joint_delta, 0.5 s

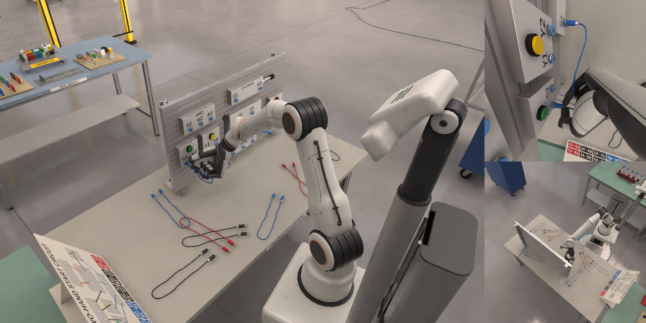R joints 31 29 101 39 49 53, 718 -177 180, 74 61 -28, -10 -30 -95, 0, tips 22 53 156, 27 77 158, 9 64 89, -14 61 79, -31 59 72. Torso joints 531. Base. Camera -31 654 1093, 40 -67 -63, -85 -52 1

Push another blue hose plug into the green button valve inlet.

R501495507504498495501t505522488i503480487m500500500r500500500l501499501 B500500500
